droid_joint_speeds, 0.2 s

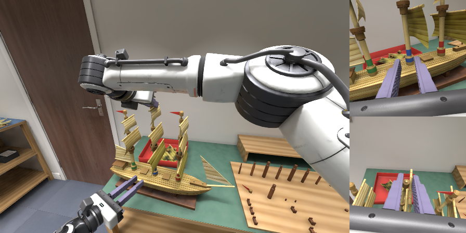R joints 119 -9 -105 60 65 -90 -88, 658 0 462, 78 -37 -50, -43 -90 -1, 20. L joints 20 38 -44 94 -38 6 79, 587 83 141, 74 -67 -9, -67 -74 0, 30. Torso joints 389. Base. Camera 161 -14 624, 91 -14 -40, -15 -99 0

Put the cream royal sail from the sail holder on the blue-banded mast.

[-0.04, 0.01, -0.02, 0.05, -0.03, 0.01, 0.06, 1.00, 0.00, 0.00, 0.00, 0.00, 0.00, 0.00, 0.00, 0.77, 0.000, 0.000, 0.000, 0.00]
